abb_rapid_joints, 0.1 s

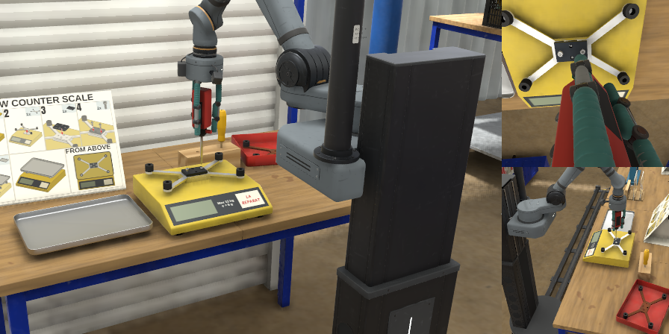R joints -32 16 30 112 -9 44 -38, 527 183 223, 0 3 -100, 64 -77 -2, 48. Torso joints 868. Base. Camera -967 877 768, 81 -46 -37, -48 -87 3
MoveAbsJ [-31.5,16.1,29.7,111.6,-9.0,44.5,-37.9], vmax, fine, tool0;
g_MoveTo 48.1;
Set_torso [868.2];
Set_base [0.0,0.0,0.0];

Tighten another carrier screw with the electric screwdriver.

MoveAbsJ [-32.4,15.3,29.4,109.5,-9.9,47.7,-35.6], vmax, fine, tool0;
g_MoveTo 39.2;
Set_base [0.0,-0.2,0.0];
